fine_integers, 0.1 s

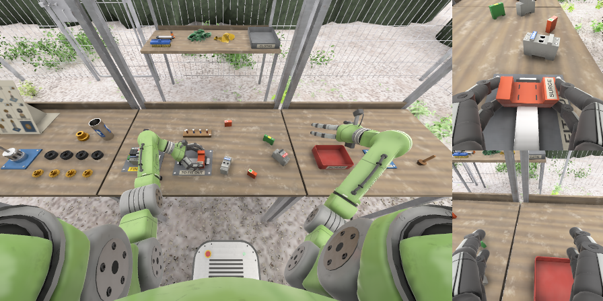R 587 -465 215, 82 7 -57, 9 -100 0, 126, tips 18 -74 147, 18 74 147, -18 74 147, -18 -74 147. L 538 136 36, 2 -79 -61, -100 0 -2, 76, tips 19 46 146, 18 -46 146, -18 -46 146, -18 46 146. Base. Head 0 54. Camera 102 -2 718, 58 0 -81, 0 -100 0
58722,-46540,21459,-27487,-1292,-14310,12610,1842,-7384,14667,1842,7366,14673,-1842,7368,14672,-1842,-7366,14673,53777,13618,3638,16748,-16894,8459,7634,1881,4592,14578,1842,-4642,14626,-1842,-4621,14627,-1842,4624,14616,0,0,0,-6,9496

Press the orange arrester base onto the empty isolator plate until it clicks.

58846,-46522,21407,-27499,-1293,-14282,12610,1842,-7381,14669,1842,7362,14675,-1842,7362,14675,-1842,-7362,14675,53488,13545,2176,16790,-16883,8328,6140,1842,-449,12827,1842,2133,11392,-1842,2141,11392,-1842,-2151,11344,4,14,-1,-15,9496
